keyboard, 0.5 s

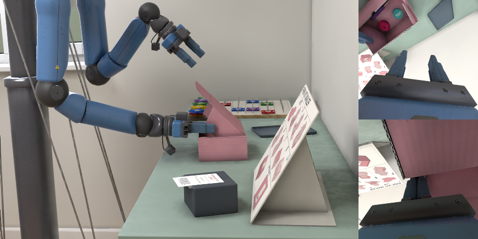R 88 408 1844, 100 6 -7, 7 -3 100, 6. L 51 203 2044, 70 71 -5, 52 -46 72, 51. Base. Camera 517, -1 20 98, 100 4 0

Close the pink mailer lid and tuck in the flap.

R> x2 L> d40 f27 s65 i8 e34 j8 z7
